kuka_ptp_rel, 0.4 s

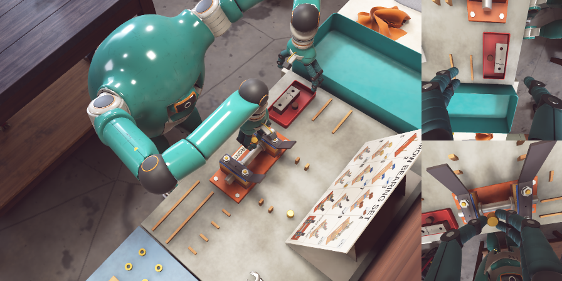R joints 133 47 -75 101 -69 94 5, 439 -8 141, -1 1 -100, -18 -98 -1, 12, tips 0 -16 145, 12 14 147, -12 14 146. L joints 138 87 -83 117 -62 97 -121, 421 237 175, -1 0 -100, -100 4 1, 115, tips 0 66 145, 12 -65 147, -12 -65 147. Torso joints 366. Base. Camera 816 -483 1209, -39 32 -86, 76 64 -11

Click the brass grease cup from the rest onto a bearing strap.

R: PTP_REL {A1 0.59, A2 -9.02, A3 -0.34, A4 -6.15, A5 -1.78, A6 -0.85, A7 -4.14}
R: GRIP(0.0)
L: PTP_REL {A1 -0.02, A2 -0.12, A3 -0.02, A4 -0.05, A5 -0.02, A6 -0.02, A7 0.04}
L: GRIP(115.1)
